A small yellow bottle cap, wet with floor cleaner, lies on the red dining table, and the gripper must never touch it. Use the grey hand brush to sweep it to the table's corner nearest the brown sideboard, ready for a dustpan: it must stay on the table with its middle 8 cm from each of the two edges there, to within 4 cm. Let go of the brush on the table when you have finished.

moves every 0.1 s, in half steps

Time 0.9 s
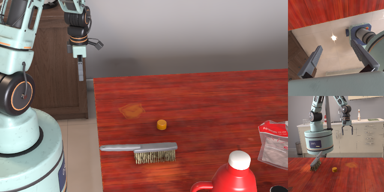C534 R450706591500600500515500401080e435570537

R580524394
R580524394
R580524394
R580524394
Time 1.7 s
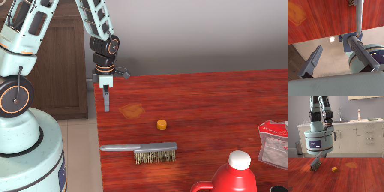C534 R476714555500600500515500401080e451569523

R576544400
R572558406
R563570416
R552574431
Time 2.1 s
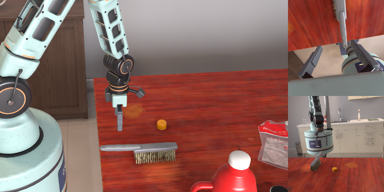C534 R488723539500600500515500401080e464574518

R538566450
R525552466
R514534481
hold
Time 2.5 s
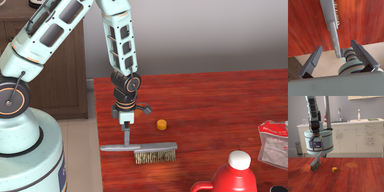C534 R494733532500600500515500401080e474582518

hold
R499500498
hold
hold
R498510501
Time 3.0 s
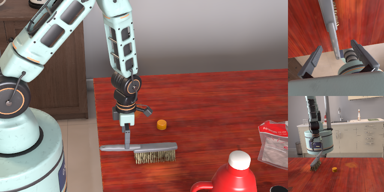C534 R494734531500600500515500401080e475582518

R495526504
R492548506
R490564508
R492572506
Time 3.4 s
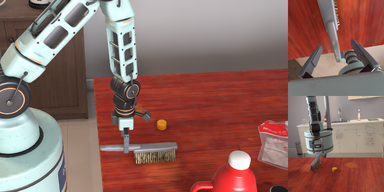C534 R493741532500600500515500401080e478587523

R494572502
R496560502
R498544501
R500524500
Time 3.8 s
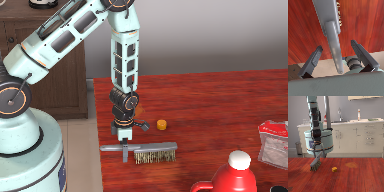C534 R492752533500600500515500401080e484597529

hold
hold
R498500501500500500460
R498500501500500500460
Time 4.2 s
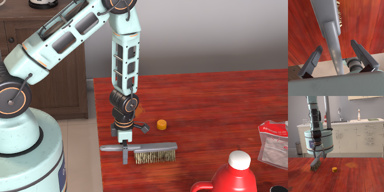C534 R492753533500600500515500401080e485598529

R498500501500500500460
R500498500500500500460
R499498498500500500460
R500498500500500500463
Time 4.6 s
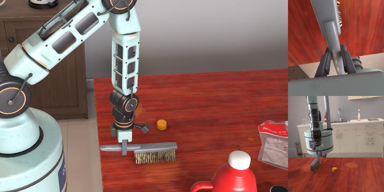C534 R492753533500600500515500401021e485598529

hold
hold
hold
hold
R506486504500496500500
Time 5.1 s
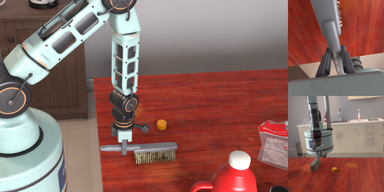C534 R492753533500600500515500401021e485598530

R515474509500492500500
R532466519500484500500
R546468529501476497500
R562478540501468497500
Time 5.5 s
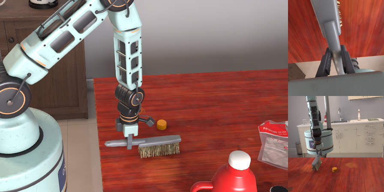C534 R497748536499600500525500403021e484595527

R570488545501462497500
R574496549501460497500
R576500549501460497500
R568506545501462497500
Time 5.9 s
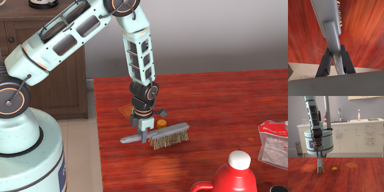C534 R510748544499600500547500412021e487597524

R562508540501468497500e531532485
R546510529501476497500e526528489
R534508520501484497500e518522492
R518504512501490497500e508512499
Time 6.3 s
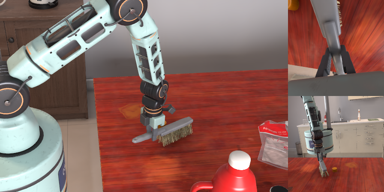C534 R518750549500600500559500419021e492602522

Re503506501
hold
hold
hold
R493502509502500499500
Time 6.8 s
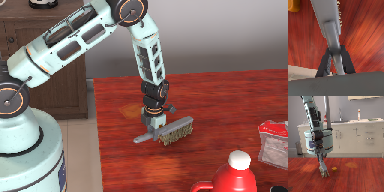C534 R518750549500600500560500420021e492603522

R485506521
R474512537
R468514548
R463512552
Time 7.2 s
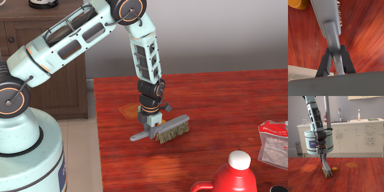C534 R514752555500600500560500420021e491604526

R460506555
R457500559502498499500
R450498564
R445498572
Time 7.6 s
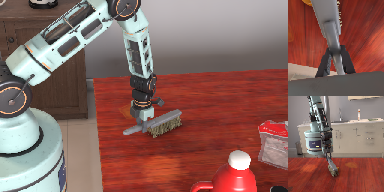C534 R507753565500600500560500420021e487605535

R436498580
R432498586
R431498589
R431498589
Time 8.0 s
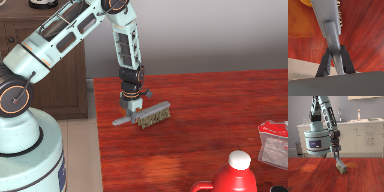C534 R496753580500600500561500420021e479605546

R430498592
R429498590
R429498590
R429498590
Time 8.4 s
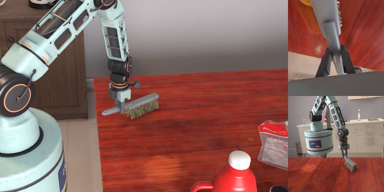C534 R484753595500600500560500420021e470607557

R429498590
R430498592
R430498592
R430498592
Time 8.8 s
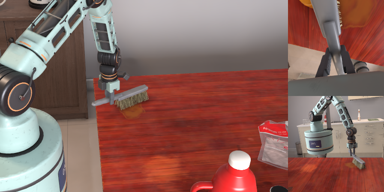C534 R472753611500600500560500420021e461609565

R429498590
R429498590
R432498586
R437498578
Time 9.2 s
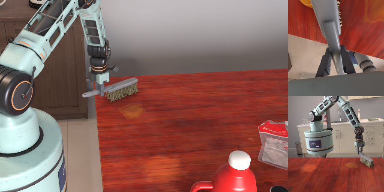C534 R461753626500600500560500420021e452614573

R448498567
R460498551
R473498535
R484498519
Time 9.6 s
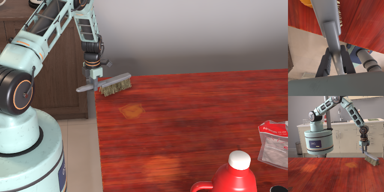C534 R454753634500600500561500420021e446617577

hold
hold
hold
R507492491
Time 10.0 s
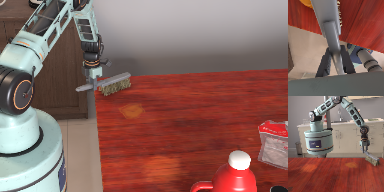C534 R454753635500600500561500420021e446618578

R516486481
R536478468
R554474463
R574478465
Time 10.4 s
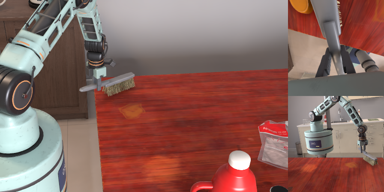C534 R460750630500600501561501421021e449614575

R586486471499500498500
R587500479
R576510486
R554520489
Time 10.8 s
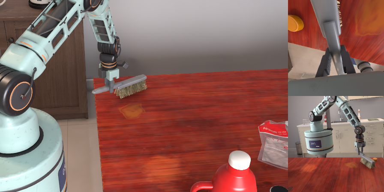C534 R474750626500600500561500420021e457615571

R533522495
R514516497
hold
R502500499
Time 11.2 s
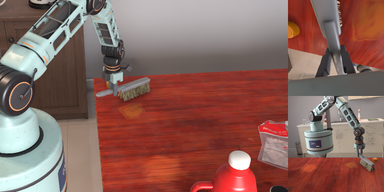C534 R476753626500600500561500421021e460618571

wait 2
R500500500500500500540
R500500500500500500540
R500500500500500500540
R500500500500500500540
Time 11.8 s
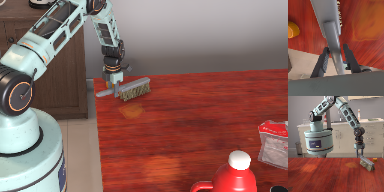C534 R477753626500600500561500420047e460618571

R500500500500500500533
hold
hold
R499498498
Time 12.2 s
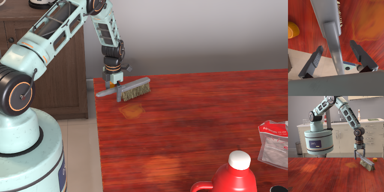C534 R477753626500600500561500420080e460618571

hold
hold
R500492500
R500480500
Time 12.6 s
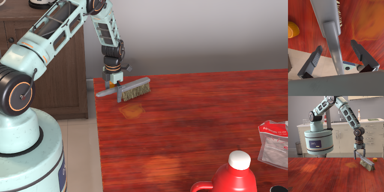C534 R477753626500600500561500420080e460618571

R500460500
R500438500
R500416500
R500400500e495434461
